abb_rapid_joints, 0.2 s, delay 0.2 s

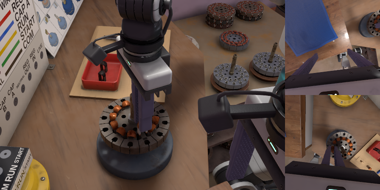R joints 118 2 -104 63 -59 92 -134, 498 15 918, 0 0 -100, 22 -98 0, 14. L joints -26 134 49 97 130 -97 38, 405 285 1008, 0 0 -100, 0 -100 0, 128. Torso joints 195. Camera 584 450 1401, -14 -72 -68, -98 19 0
T_ROB_R: MoveAbsJ [117.6,1.9,-104.1,63.2,-59.5,91.5,-134.2], vmax, fine, tool0;
T_ROB_R: g_MoveTo 13.7;
T_ROB_L: MoveAbsJ [-26.1,134.0,48.9,96.8,130.4,-97.0,37.6], vmax, fine, tool0;
T_ROB_L: g_MoveTo 128.0;
Set_torso [194.8];

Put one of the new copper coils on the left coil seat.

T_ROB_R: MoveAbsJ [116.8,2.3,-104.5,64.5,-60.1,90.4,-133.6], vmax, fine, tool0;
T_ROB_R: g_MoveTo 0.0;
